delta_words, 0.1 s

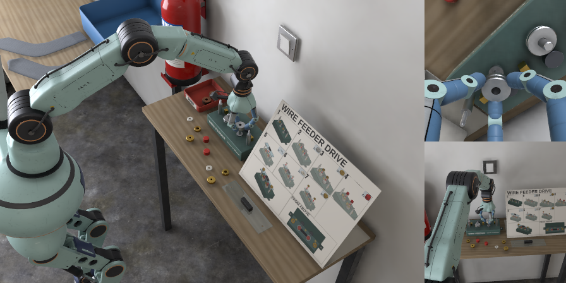R 103 1265 1251, 0 100 -1, 64 1 77, 27, tips 0 -21 146, 19 12 146, -19 11 146. Base. Camera 1361, 0 73 68, 100 -1 0

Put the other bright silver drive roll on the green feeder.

R down 4 close 15t500513494i484491492m515491492
